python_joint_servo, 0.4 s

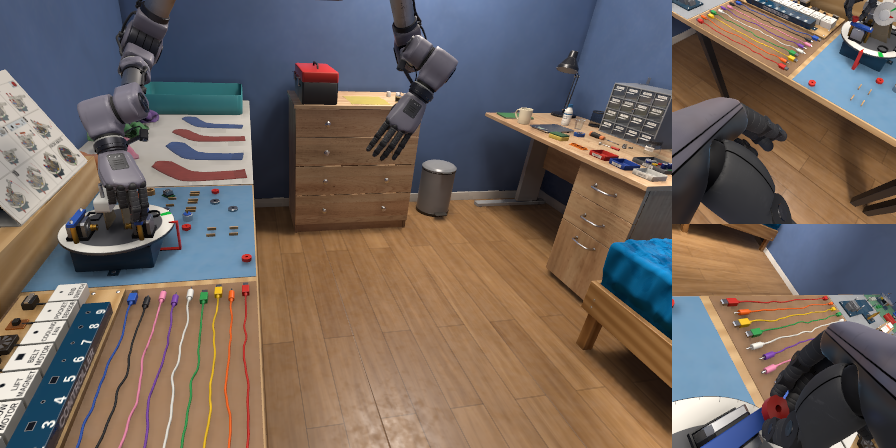R joints -25 32 103 47 -42 -34, 328 -384 142, 2 -4 -100, 86 51 0, 15, tips 15 29 125, 22 60 125, 5 57 125, -12 43 56, -28 40 51. L joints -35 26 138 51 -86 0, 180 211 268, -53 -26 -81, -77 55 32, 96, tips 15 12 123, 26 -105 124, 5 -106 125, -16 -106 122, -40 -102 103. Torso joints 772. Base. Camera 1215 -127 568, -87 19 -46, 19 98 5
right.servo_j([-0.435, 0.555, 1.802, 0.821, -0.740, -0.587])
right.gripper.move(0.015)
right.move_thumb(0.015, 0.029, 0.125)
right.move_index(0.022, 0.060, 0.125)
right.move_middle(0.005, 0.057, 0.125)
right.move_ring(-0.012, 0.043, 0.056)
right.move_little(-0.028, 0.040, 0.051)
left.servo_j([-0.602, 0.448, 2.403, 0.896, -1.499, 0.000])
left.gripper.move(0.096)
left.move_thumb(0.015, 0.012, 0.123)
left.move_index(0.026, -0.105, 0.124)
left.move_middle(0.005, -0.106, 0.125)
left.move_ring(-0.016, -0.106, 0.122)
left.move_little(-0.040, -0.102, 0.103)
torso.move(0.772)
base.move(0.000, 0.000, 0.000)

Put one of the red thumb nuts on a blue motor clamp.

right.servo_j([-0.470, 0.249, 1.757, -0.189, -0.644, 0.474])
right.gripper.move(0.000)
right.move_thumb(0.018, 0.054, 0.116)
right.move_index(0.021, 0.046, 0.120)
right.move_middle(0.005, 0.045, 0.119)
right.move_ring(-0.012, 0.044, 0.056)
right.move_little(-0.027, 0.039, 0.051)
left.servo_j([-0.602, 0.445, 2.404, 0.893, -1.502, -0.001])
